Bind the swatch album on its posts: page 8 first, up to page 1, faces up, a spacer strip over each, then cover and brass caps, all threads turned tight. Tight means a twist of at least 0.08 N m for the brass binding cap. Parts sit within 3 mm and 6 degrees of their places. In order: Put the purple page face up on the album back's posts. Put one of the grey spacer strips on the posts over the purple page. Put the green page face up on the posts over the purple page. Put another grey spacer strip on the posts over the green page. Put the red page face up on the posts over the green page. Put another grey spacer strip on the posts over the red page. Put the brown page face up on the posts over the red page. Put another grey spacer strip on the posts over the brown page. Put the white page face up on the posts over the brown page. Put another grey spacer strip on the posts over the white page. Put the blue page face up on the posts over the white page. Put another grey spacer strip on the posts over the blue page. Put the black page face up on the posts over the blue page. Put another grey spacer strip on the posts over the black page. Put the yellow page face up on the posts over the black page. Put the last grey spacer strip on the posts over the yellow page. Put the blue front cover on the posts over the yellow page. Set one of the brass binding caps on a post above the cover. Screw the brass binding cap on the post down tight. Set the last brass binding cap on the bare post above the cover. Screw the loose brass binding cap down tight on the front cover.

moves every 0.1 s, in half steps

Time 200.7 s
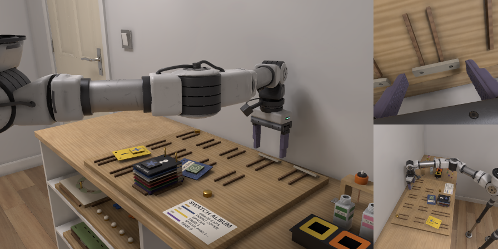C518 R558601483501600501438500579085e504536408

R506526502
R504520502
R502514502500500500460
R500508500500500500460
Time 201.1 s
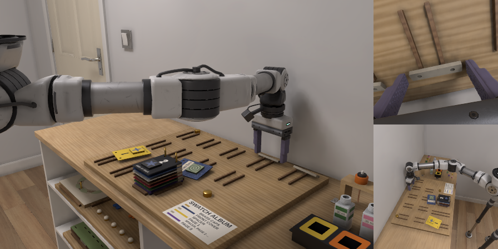C518 R559605483501600501438500579085e504539410

R500502500500500500460
hold
R500498500500500500460
R500500500500500500490
R498494498500500500490
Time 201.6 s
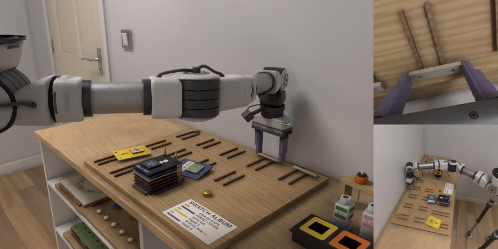C518 R559605483501600501438500579074e504539410

R498484498500502500490
R490454496500514498500
R476418494502532496500
R458396485504556492500
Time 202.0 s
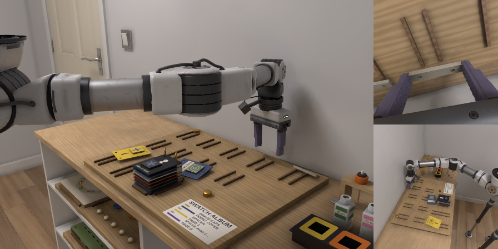C518 R556596483503600501447500585074e504534406

R440398475504580490500
R429424471504596488500e497452428
R423460469502604486500e495464442
R421486466498606486500e495474460
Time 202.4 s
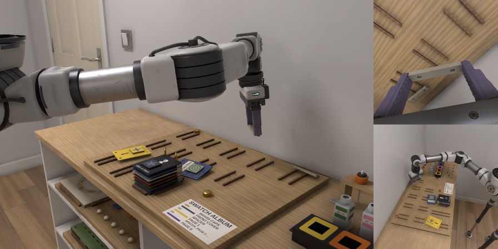C518 R543580477513599500505500600074e504524392

R419498464494606486500
R419500464492606486500
R419502464490606488500
R417500464488606490500
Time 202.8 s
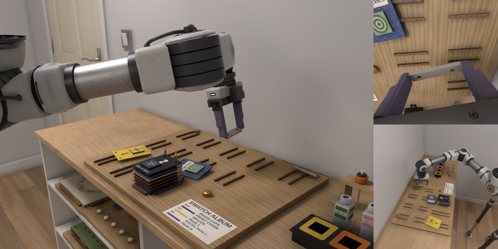C518 R527580470517597484571500571074e503518389

R415500464486606494500e494464520
R413500464484606496500e492458520
R411498464482606498500
R409498466482606502500
